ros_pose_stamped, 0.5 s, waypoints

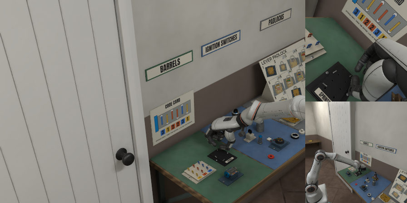R 711 64 21, 15 8 -99, 85 49 17, 1, tips 24 50 155, 26 84 157, 9 62 106, -14 57 94, -30 56 84. Base. Camera -526 939 1144, 79 -36 -49, -45 -89 -8
pose: {position: {x: 0.7107, y: 0.0638, z: 0.0208}, orientation: {x: 0.499, y: 0.862, z: 0.071, w: 0.045}}
gripper: {position: 0.0014}
thumb: {thumb_x: 0.0242, thumb_y: 0.0500, thumb_z: 0.1545}
index: {index_x: 0.0255, index_y: 0.0837, index_z: 0.1567}
middle: {middle_x: 0.0089, middle_y: 0.0618, middle_z: 0.1056}
ring: {ring_x: -0.0139, ring_y: 0.0568, ring_z: 0.0940}
little: {little_x: -0.0300, little_y: 0.0556, little_z: 0.0842}
base: {forward: 0.0000, left: 0.0000, turn_left: 0.000}

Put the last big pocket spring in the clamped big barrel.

pose: {position: {x: 0.7083, y: 0.0677, z: 0.0153}, orientation: {x: 0.499, y: 0.862, z: 0.071, w: 0.045}}
thumb: {thumb_x: 0.0243, thumb_y: 0.0503, thumb_z: 0.1545}
index: {index_x: 0.0254, index_y: 0.0834, index_z: 0.1568}
middle: {middle_x: 0.0087, middle_y: 0.0618, middle_z: 0.1057}
ring: {ring_x: -0.0139, ring_y: 0.0569, ring_z: 0.0935}
little: {little_x: -0.0303, little_y: 0.0564, little_z: 0.0836}
base: {forward: 0.0001, left: 0.0000, turn_left: 0.000}
